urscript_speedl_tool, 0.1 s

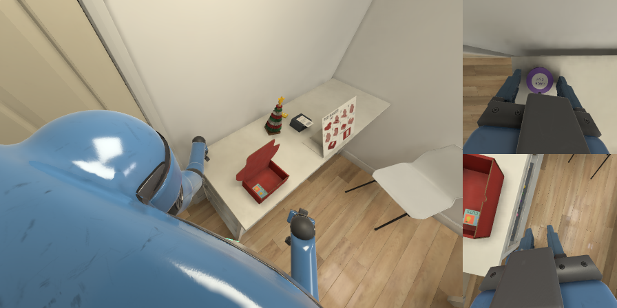R 318 753 196, 36 84 40, 86 -14 -48, 30. L -220 886 652, -15 94 31, 90 0 44, 74. Base. Camera 912, 0 80 59, 100 0 0

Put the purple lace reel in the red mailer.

speedl(in_tool([0.000, 0.000, 0.000, 0.00, 0.00, 0.00]), a=5) # right
rq_move(175) # right
speedl(in_tool([-0.004, 0.002, 0.014, 0.00, 0.00, 0.00]), a=5) # left
rq_move(53) # left
set_base([0.000, 0.000, 0.00])
